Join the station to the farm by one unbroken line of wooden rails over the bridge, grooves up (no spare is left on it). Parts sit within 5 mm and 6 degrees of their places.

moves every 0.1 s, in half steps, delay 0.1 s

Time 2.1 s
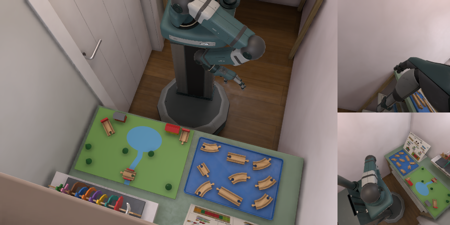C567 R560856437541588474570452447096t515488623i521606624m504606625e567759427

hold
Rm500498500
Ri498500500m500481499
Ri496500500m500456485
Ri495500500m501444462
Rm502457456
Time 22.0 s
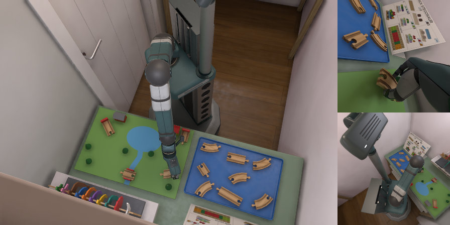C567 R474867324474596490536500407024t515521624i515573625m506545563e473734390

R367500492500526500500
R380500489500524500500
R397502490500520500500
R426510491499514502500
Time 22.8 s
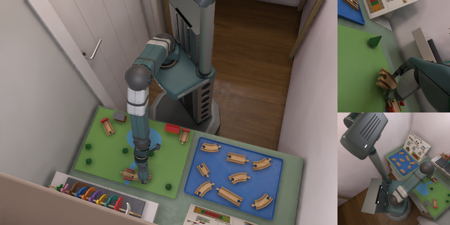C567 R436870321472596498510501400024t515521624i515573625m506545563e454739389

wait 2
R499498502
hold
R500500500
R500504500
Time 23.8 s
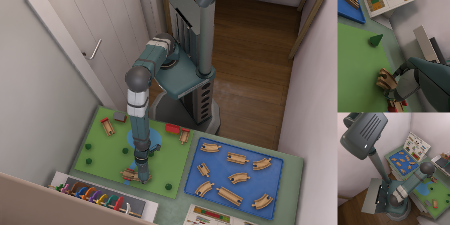C567 R436872321473596498509500400024t515521624i515573625m506545563e454741388

R500510500
R500510500
R498510501
R498510501
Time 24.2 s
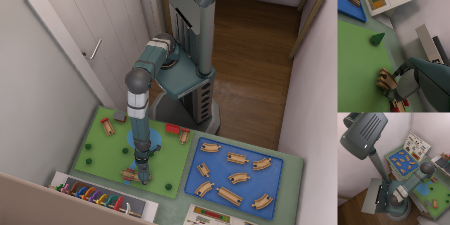C567 R436874321473596498509501400024t515521624i515573625m506545563e453742387

R499508502
R500506500
hold
hold
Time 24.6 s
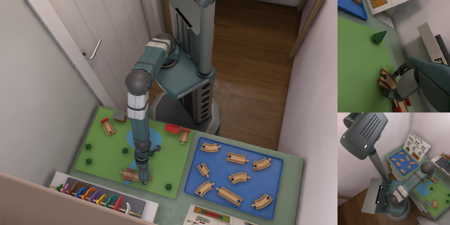C567 R436876321473596498509501400024t515521624i515573625m506545563e453744386

hold
Rt500507499i501493499
Rt500501500i500500501
Rt500498500i500502500
Rt500496500i500504500
Rt500496500i500504500
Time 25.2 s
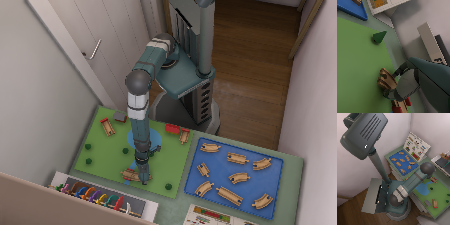C567 R436876321473596498509500400026t515519624i515575626m506545563e453744386

Ri500503500
Ri500503500
hold
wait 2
R499492502t500498500i500502500m500499502
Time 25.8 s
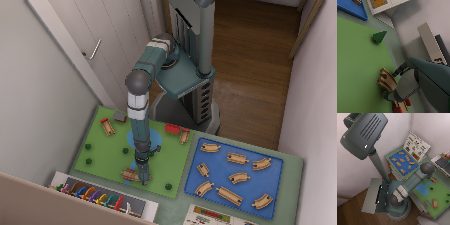C567 R436876321473596498509501400032t515515625i515579625m506545563e453744386

R499484502m500499506
R506474502502498501500i500501500
R512470503505492504500m500500506
R524472509513482506500m500500505
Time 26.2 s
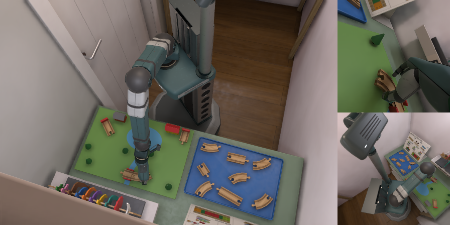C567 R436873322473596498509501400033t515514625i515580625m506544568e453741387

R540476513522472510500m500500504
R561484519532458513500m500500503
R578490526539444515500
R593496532545430517500
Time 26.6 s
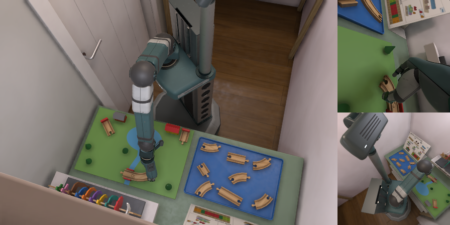C567 R446868326463593508534521408034t515514625i515580625m506544574e459736390

R602500535550420516500
R607502541552412515500
R611502542551408512500
R610502544552406508500
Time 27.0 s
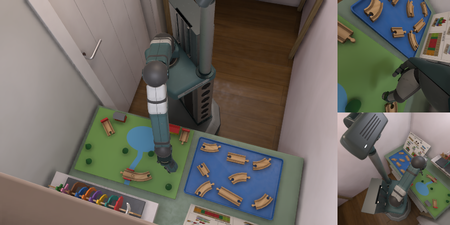C567 R467867334445583511572553456034t515513625i515580625m506544574e470735389

R610502546552406506500
R606502544551406502500
R603502546552406498500
R600500545555408497500
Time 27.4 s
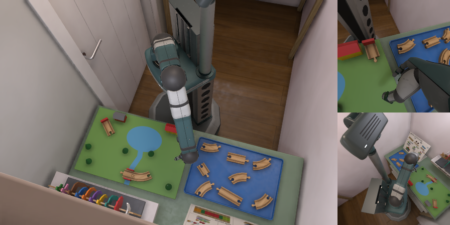C567 R490867343438579500574558533034t515513625i515580625m506544574e486741386

R596500542556412493500
R591502538554418492500
R584502534553428490500
R573504529546440490500
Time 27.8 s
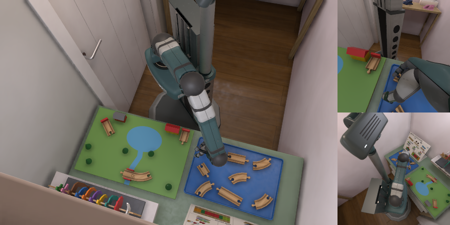C567 R509867351444582494541534584034t515513625i515580625m506544574e503753385

R559506525540452492500
R541510518529468494500
R524514509518480497500
R512516503509490498500
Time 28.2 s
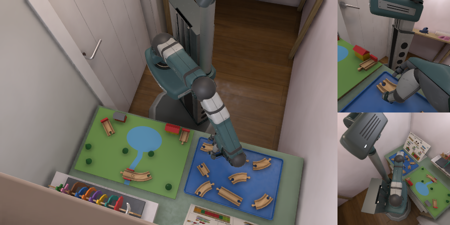C567 R523869357450587500506504600034t515514625i515580625m506544574e515765386

R504514501
R499508502500500500500
hold
hold
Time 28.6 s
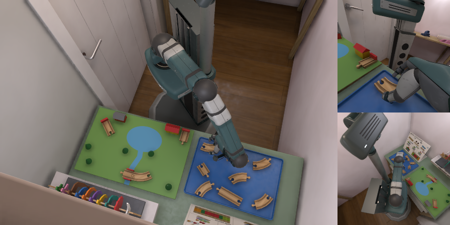C567 R524871358450587501503501600034t515513625i515580625m506544574e516769386

hold
R498504499
R499508498
R501514498
R500520500
